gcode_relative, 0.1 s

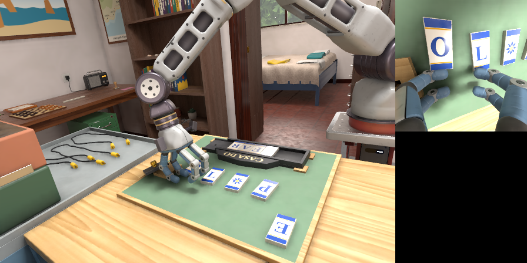R 779 -383 21, 2 30 -95, 7 95 30, 42, tips 18 -29 131, 18 29 131, -18 29 130, -18 -29 131. Base. Camera 1200 -4 369, -73 -58 -36, -58 81 -12

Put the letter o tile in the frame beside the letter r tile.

G91 G1 X-3.4 Y0.3 Z0.1
